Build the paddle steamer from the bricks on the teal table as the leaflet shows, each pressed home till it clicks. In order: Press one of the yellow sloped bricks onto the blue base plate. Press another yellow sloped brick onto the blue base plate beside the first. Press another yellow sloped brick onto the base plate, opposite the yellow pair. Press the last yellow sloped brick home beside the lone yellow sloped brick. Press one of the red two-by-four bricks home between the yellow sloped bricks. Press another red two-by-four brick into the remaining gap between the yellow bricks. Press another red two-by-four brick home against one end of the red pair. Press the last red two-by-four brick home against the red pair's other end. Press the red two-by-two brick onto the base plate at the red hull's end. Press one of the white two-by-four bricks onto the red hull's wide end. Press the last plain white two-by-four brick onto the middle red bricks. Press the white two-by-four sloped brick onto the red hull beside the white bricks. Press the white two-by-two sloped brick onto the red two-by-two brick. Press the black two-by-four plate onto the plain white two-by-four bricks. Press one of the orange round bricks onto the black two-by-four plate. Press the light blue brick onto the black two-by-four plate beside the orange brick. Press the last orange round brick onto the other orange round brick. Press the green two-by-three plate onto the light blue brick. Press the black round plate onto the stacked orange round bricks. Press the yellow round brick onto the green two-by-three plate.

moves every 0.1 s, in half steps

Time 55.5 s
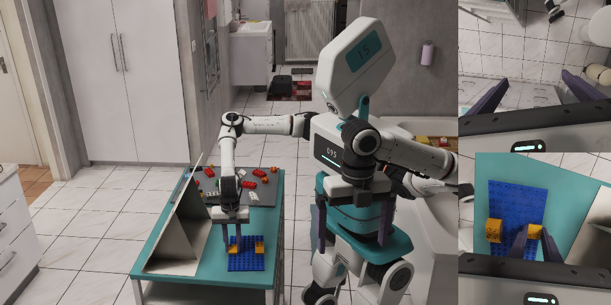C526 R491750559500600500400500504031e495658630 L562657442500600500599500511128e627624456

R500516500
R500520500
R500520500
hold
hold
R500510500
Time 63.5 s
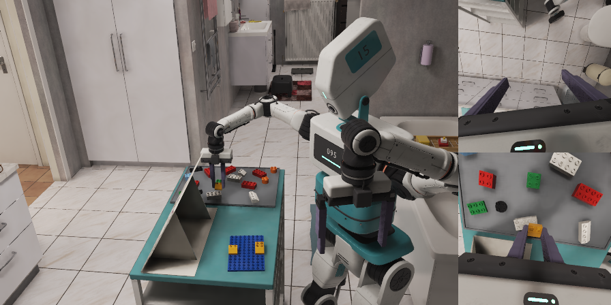C526 R479739652499600500599501486031e537667700 L561658442500600500599500511128e627624456

R611502484
R605502474500496498500
R590502455500470498500
R570502443500444496500
R546500434500432496500
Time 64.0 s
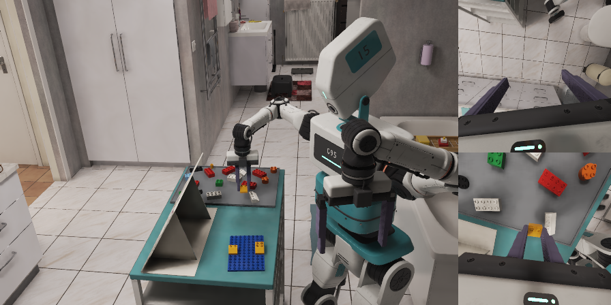C526 R504739643499600501600501507031e548670704 L562658442500600500599500511128e627624456

R529500431498430496500
R516500433498428498500
R506500436498428500500
R500500438498430500500
R496500442500430500500e438472456
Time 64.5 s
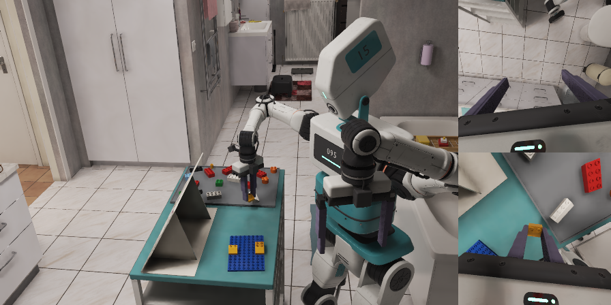C526 R508739625500600500573500568031e530664696 L562658442500600500599500511128e627624456

R492500444500430500500e440470454
R488500444498430500500e446472452
R488500446498430498500
R486500447498430500500
R484500447498430500500
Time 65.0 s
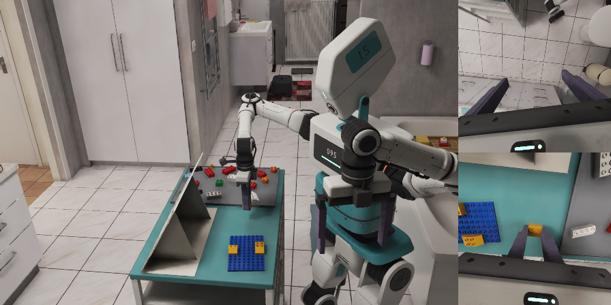C526 R506739611500600501521499598031e515657683 L561658442500600500599500511128e627624456

R484500447498430500500
R484500447500430500500e464484449
R482500447498430500500e468484445
R480498447498430500500e472486447
R482500445498430500500
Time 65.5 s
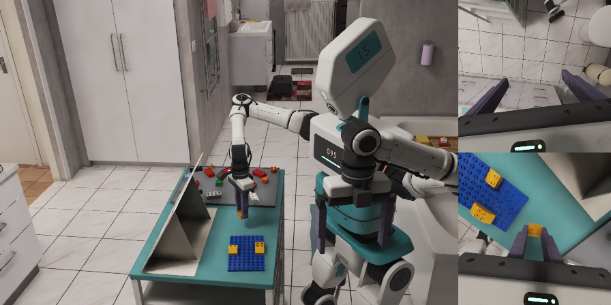C526 R500739595501600500450500587031e505653668 L561658442500600500599500511128e627624456

R482500443498428502500
R480500441500428502500
R478500437500430500500
R478500435498432500500
R480500437498438500500e486494443
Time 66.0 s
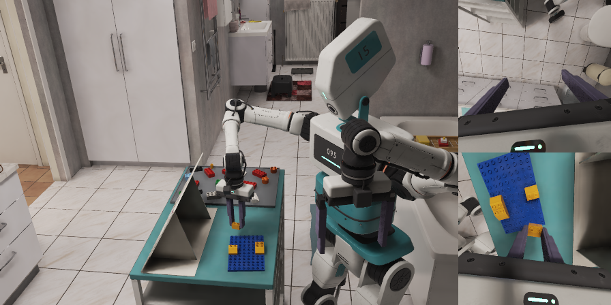C526 R495739579500600501407500537031e498653651 L561658442500600500599500511128e627624456

R482502443498448500500
R484506453500460500500
R487512466500472500500
R495516482498486502500
R498516494498496502500
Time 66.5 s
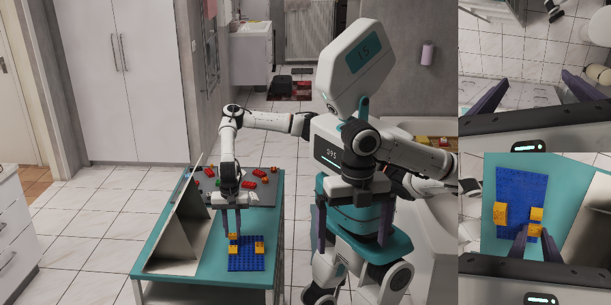C526 R491741568500600500400500504031e496654640 L561658442500600500599500511128e627624456

R500514500
R500508500
R500504500
hold
hold
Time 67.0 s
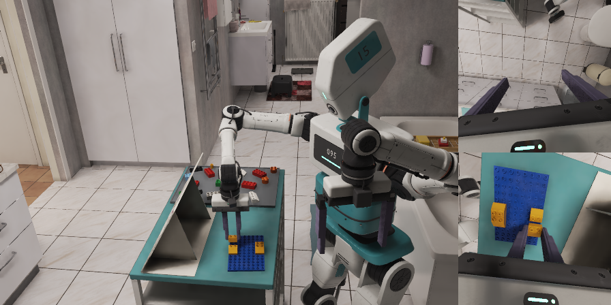C526 R491743568500600500400500504031e496655640 L561658442500600500599500511128e627624456

hold
R500506500
R500514500
R500518500
R500520500
R500520500
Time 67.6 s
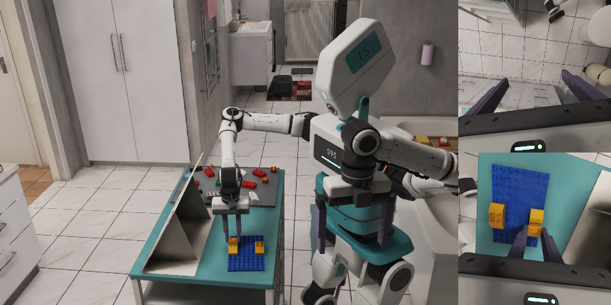C526 R491746568500600500400500504031e495656639 L561658442500600500599500511128e627624456

R500516498
R498512498
R500508500
R500508500
R500510500
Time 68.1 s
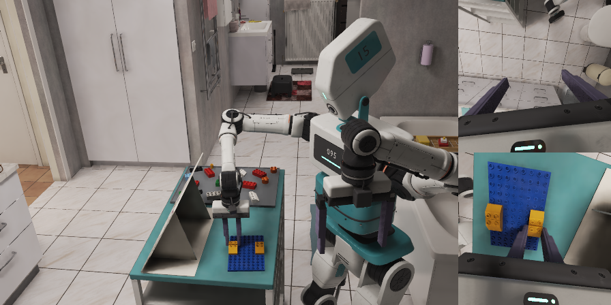C526 R491750567500600500400500504031e495658638 L561658442500600500599500511128e627624456

R500512500
R500516500
R500520500
R500520500
hold
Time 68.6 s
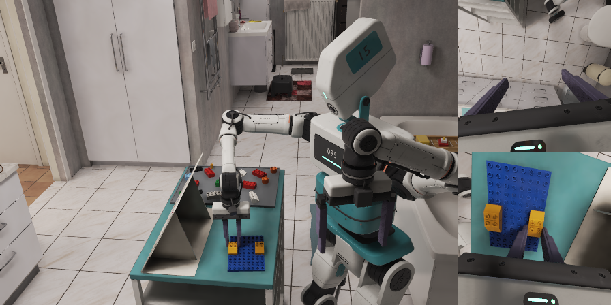C526 R491751567499600500400499504031e495659638 L562657442500600500599500511128e627624456

hold
hold
R500510500
R500502500500500500511
hold
hold
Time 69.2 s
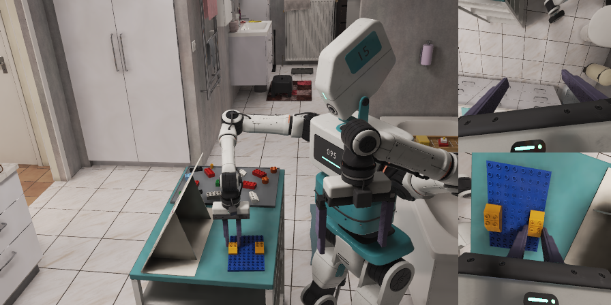C526 R491751567499600500400499504031e495659638 L561658442500600500599500511128e627624456

hold
hold
R500500500
R500496500
R500488502
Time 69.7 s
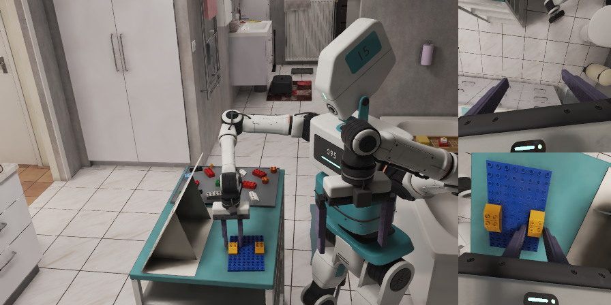C526 R491751567500600500400500504042e495659638 L561658442500600500599500511128e627624456

R500480508
R499472524500498498500
R499468540500496498538
R498472562500492500500
R497480580500490500500e519488575
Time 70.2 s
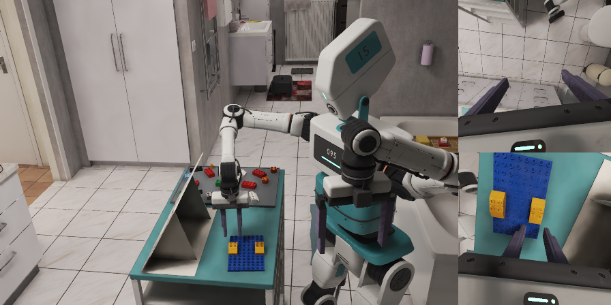C526 R491744576500600500400500501042e497656648 L561658442500600500599500511128e627624456

R497486594502488500500e527490585
R496490600502488500500e535500591
R496496602500486500500e544508598
R496498602500484498500
R496498602502484498500
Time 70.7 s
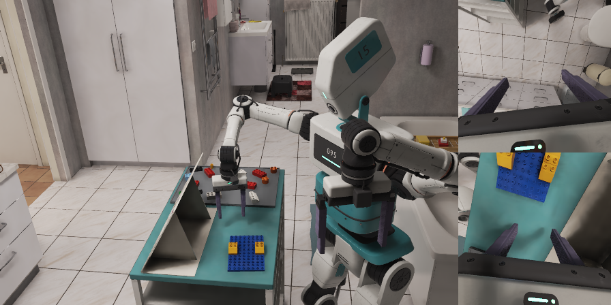C526 R490741603500600499401500488080e508656674 L561658442500600500599500511128e627624456

R496498602502484500500
R494498602502482500500
R494500602502482500500
R496500602502482500500
R496498602502482500500
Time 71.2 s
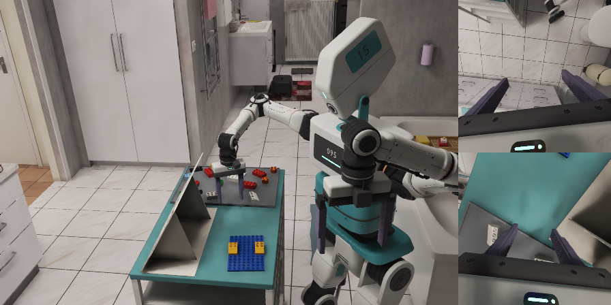C526 R489741628500600499404499473080e528663695 L561658442500600500599500511128e627624456

R496498602502482500500
R496498602502480500500
R494500602502480498500e567530528
R494498602502482500500e563532522
R494498602502482500500e559526518
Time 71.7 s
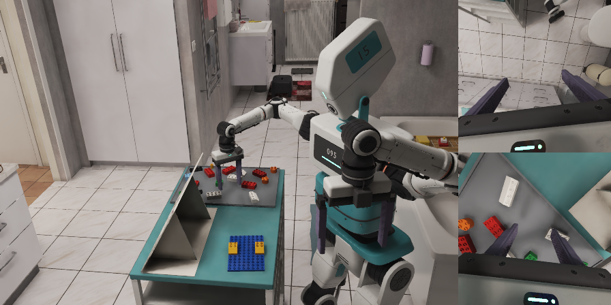C526 R488741659500600499411499455080e548671705 L561658442500600500599500511128e627624456

R496498602502482500500e548516512
R496500602502484500500e544512510
R496500604502484500500e538510507
R494498602502484500500e526512503
R494500600502486500500
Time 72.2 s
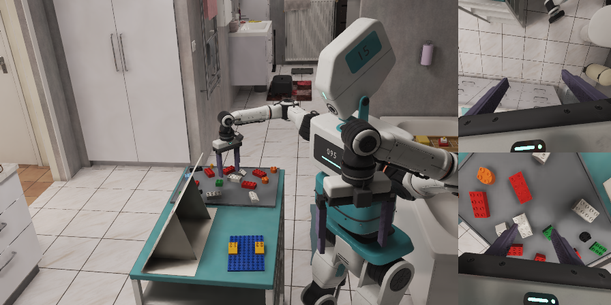C526 R487740687500600500419500442080e560675707 L562657442500600500599500511128e627624456

R495504594500488500500
R497506588502490500500
R495508570502492500500
R496510552502494500500e498502500
R499512532e500504500
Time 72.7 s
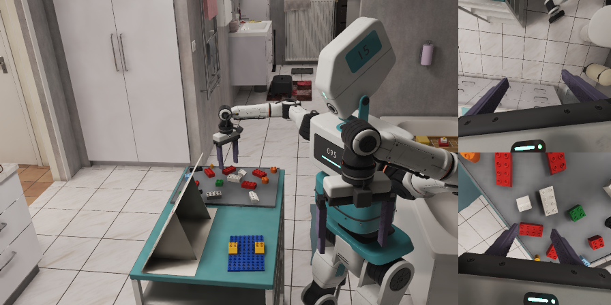C526 R486742709500600499424500435080e561675707 L562658442500600500599500511128e627624456

R499512518e500502500
R500508508e500500500
Re500500500
hold
hold
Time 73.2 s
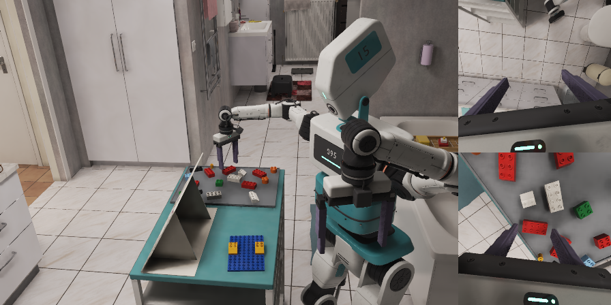C526 R486744711500600500424500434080e561675707 L561658442500600500599500511128e627624456

R500514500
R500526498
R500530498
R500528500500498500460
R500520500500498500460
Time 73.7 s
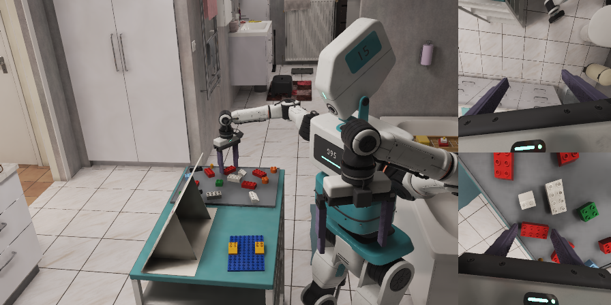C526 R486749711500600500425500434080e561675707 L561658442500600500599500511128e627624456

R500510500500500502460
hold
hold
R500500500500500500460
R500500500500500500490
R500500500500500500490
R500500500500500500490
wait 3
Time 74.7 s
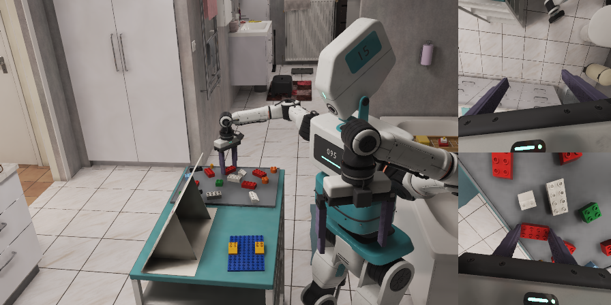C526 R486751711500600500425500434063e561675707 L561658442500600500599500511128e627624456

R500488498e498504500
R500476494e500504500
R501468482500498500500e500500500
R501466464500496498500e498498500
R500468442500494498500e498498500
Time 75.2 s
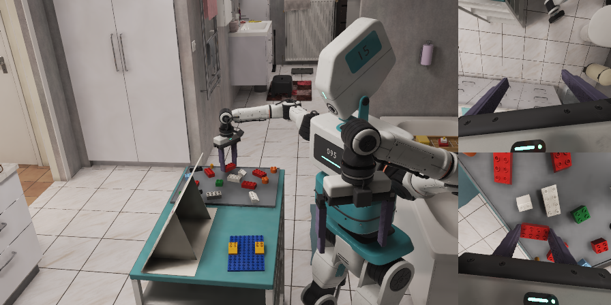C526 R486745707500600500426500433063e562675707 L562657442500600500599500511128e627624456

R499474422500490500500e494498500
R500484404498488500500e484496497
R502492394498486498500e480494497
R506496390498484498500e470492495
R508496390498484500500e470492495
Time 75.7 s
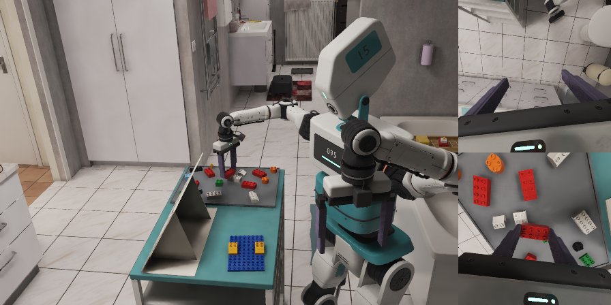C526 R487741681500600501434501425063e557674706 L561658442500600500599500511128e627624456

R510496390498482500500e462486493
R514498390498480500500e454486488
R516498391498480500500
R516496391498482500500
R518498391498480498500
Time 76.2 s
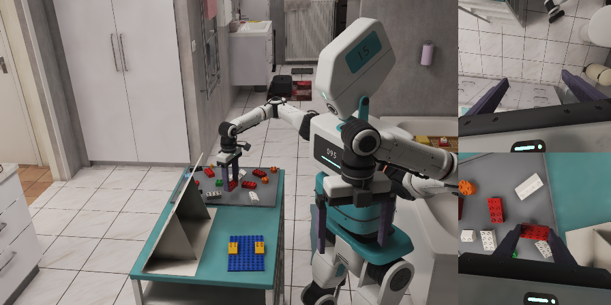C526 R490740651500600501448500414063e544669703 L561658442500600500599500511128e627624456

R518498393498480500500
R518498393498480500500
R520498393498480500500
R520498391498480500500e420462437
R520498391498480500500e419462423
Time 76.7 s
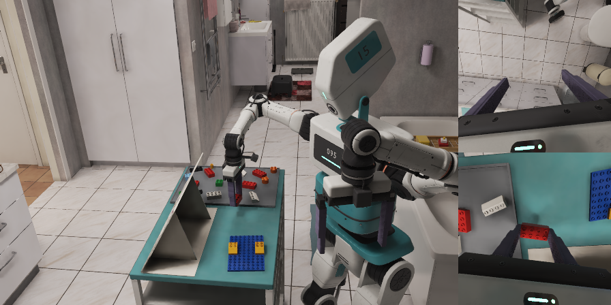C526 R495739621500600501466500406063e522660690 L561658442500600500599500511128e627624456

R520498393498480500500
R522500393498480500500
R522498393498482500500
R522498393498482500500
R520500393498484500500e454486390
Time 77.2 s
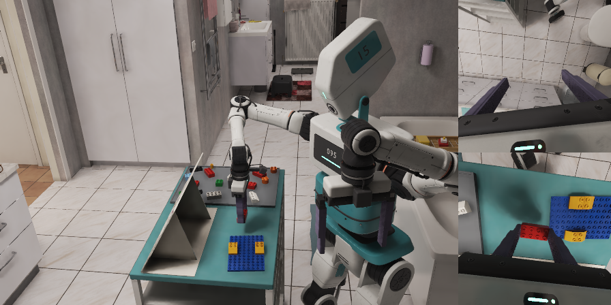C526 R501739591500600501483501401063e503654664 L561658442500600500599500511128e627624456

R520502395498486500500e464486391
R520504405498488500500
R517506421498490500500
R512508440498492500500
R508510456498494500500
